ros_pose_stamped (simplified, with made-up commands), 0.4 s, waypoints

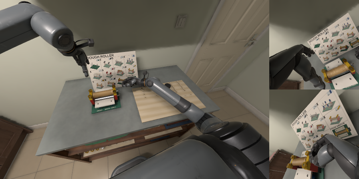R 599 -137 150, 5 97 -25, 96 -11 -27, 14, tips 17 32 123, 25 62 124, 6 62 124, -14 43 56. L 604 59 340, 0 0 -100, -100 0 0, 96, tips 17 13 122, 29 -106 123, 6 -107 125, -18 -107 121. Base. Head -22 47. Camera 124 -29 619, 63 -25 -74, -37 -93 0
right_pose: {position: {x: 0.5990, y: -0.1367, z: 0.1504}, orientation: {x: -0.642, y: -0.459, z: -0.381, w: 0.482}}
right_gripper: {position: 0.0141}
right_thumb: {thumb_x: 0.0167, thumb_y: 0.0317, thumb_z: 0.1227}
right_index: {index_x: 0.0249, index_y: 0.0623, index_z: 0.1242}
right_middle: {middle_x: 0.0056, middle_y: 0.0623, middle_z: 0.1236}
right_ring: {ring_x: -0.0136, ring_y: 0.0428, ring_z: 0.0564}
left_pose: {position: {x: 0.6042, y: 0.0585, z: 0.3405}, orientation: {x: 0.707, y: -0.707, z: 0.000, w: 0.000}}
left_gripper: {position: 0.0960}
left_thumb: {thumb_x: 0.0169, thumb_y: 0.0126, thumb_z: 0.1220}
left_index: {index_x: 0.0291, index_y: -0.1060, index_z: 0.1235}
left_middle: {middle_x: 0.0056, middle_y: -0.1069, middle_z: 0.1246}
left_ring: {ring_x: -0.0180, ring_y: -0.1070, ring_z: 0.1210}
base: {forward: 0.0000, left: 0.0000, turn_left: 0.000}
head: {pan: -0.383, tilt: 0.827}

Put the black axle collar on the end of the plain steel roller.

right_pose: {position: {x: 0.5999, y: -0.1374, z: 0.0672}, orientation: {x: -0.644, y: -0.458, z: -0.382, w: 0.479}}
right_gripper: {position: 0.0005}
right_thumb: {thumb_x: 0.0194, thumb_y: 0.0533, thumb_z: 0.1148}
right_index: {index_x: 0.0239, index_y: 0.0515, index_z: 0.1205}
right_middle: {middle_x: 0.0056, middle_y: 0.0517, middle_z: 0.1190}
right_ring: {ring_x: -0.0134, ring_y: 0.0424, ring_z: 0.0567}
left_pose: {position: {x: 0.6038, y: 0.0580, z: 0.3408}, orientation: {x: 0.707, y: -0.707, z: 0.000, w: 0.000}}
head: {pan: -0.384, tilt: 0.827}
